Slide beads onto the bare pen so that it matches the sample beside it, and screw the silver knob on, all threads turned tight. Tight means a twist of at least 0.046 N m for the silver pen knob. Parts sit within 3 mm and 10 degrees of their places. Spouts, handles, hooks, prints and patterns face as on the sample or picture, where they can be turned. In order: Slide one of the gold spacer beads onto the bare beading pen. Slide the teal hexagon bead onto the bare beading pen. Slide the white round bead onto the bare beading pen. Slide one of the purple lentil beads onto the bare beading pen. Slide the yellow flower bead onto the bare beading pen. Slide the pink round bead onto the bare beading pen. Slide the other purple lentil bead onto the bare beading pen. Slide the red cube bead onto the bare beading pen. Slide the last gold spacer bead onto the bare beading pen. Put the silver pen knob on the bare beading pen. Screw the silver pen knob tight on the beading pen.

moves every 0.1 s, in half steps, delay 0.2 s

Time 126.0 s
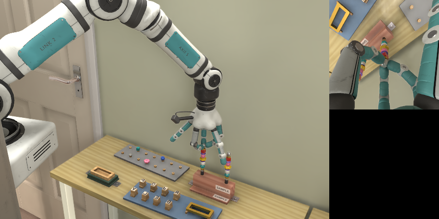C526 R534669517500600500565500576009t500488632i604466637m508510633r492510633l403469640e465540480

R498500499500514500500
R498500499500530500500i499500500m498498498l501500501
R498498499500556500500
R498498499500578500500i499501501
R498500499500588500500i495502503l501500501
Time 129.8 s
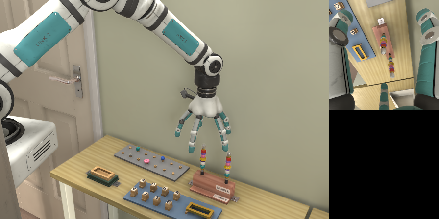C526 R534658517500600500598500482157t500416647i584473647m551571647r448571647l416473647e462535478

R498498499498430499500t500505500i490503500m494492500r506492500l510503500
R498498499498430499500i491503500m494492500r506492500l510503500
R498498499500430500500t500504500i490504500m494491500r506491500l511504500
R498496496500430500500t500505500i489504500m493491500r507491500l511504500
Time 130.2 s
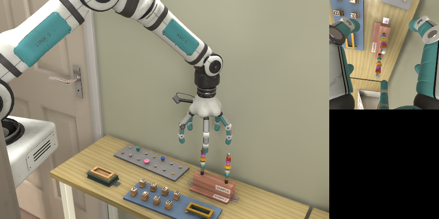C526 R534658517500600500595500532134t500427646i571477647m544561647r455561647l429477647e462535478

R498496496500430500500t500506500i489504500m493491500r507491500l511504500
R498498499500430500500t500507500i489503500m493491500r507491500l511503500
R498498499500430500500t500507500i489503500m493490500r507490500l511503500
R498498499500430500500t500508500i489503500m493490500r507490500l511504500
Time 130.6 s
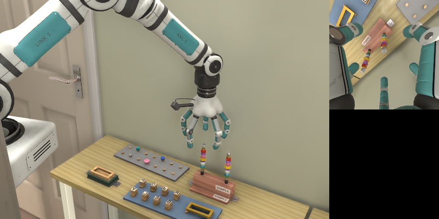C526 R534658517500600500565500576112t500433647i559481647m536550647r463551647l442481647e461534478

R497498498500432500500t500508500i489504500m493490500r507490500l511504500
R497498498500432500500t500509500i489504500m493490500r507490500l511504500
R498500499500430500500t500509500i488504500m493490500r507490500l512504500
R498502499500430500500t500510500i488504500m493490500r507490500l512504500
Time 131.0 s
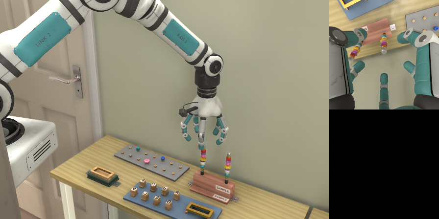C526 R534658517500600500519500598088t500442647i546485647m528539647r471540647l454485647e462535478

R497506498500430500500t500511500i488504500m493490500r507490500l512504500
R497506498501430498500t500511500i488504500m493490500r507490500l511504500
R498508499501430498500t500511500i488504500m493490500r507490500l511503500
R498508499498430499500t500511500i494502500m495494500r506491500l505502500
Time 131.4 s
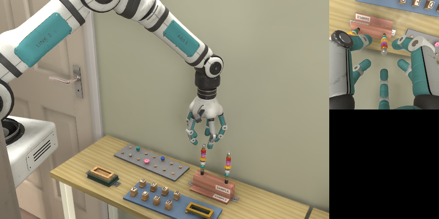C526 R534659517500600500467500594061t500455647i533489647m520528647r479528647l467490647e462535478

R498510499498430499500t500512500i494502500m497495500r504495500l506502500
R498512499500430500500t500512500m498497500r503497500l504501500
R497510498500430500500t500509500i498501499m499499499r501499499l502500499
R497508498500430500500t500507497i486504494m491489494r508489494l513504494
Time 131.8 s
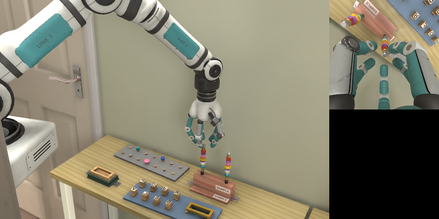C526 R535661517500600500428501569040t500467647i525492647m515521647r485520647l475492647e463536479

R497508498500430500500t500501500i499500500m499499500r500499500l501500500
R498506499500432500500t500501500i500500501m501500500r499500500l499500500
R498504499500432500500t500509496i492503495m495493495r505493495l508503495
R498502499500430500500t500500501i503499501m502502501r498503501l498499501
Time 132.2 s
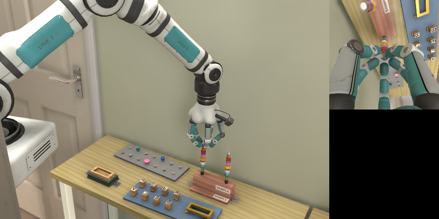C526 R534664516500600500402500517024t500476646i517494645m510515645r489515645l482494645e464538479

R497500498501444498500t500501500i500500499m500500501r501500500l500500501
R497498498501474498500t500504498i494502496m496495497r504495497l506502497
R498498499500494500500t500499501i504499502m502503502r498503502l496499502
hold
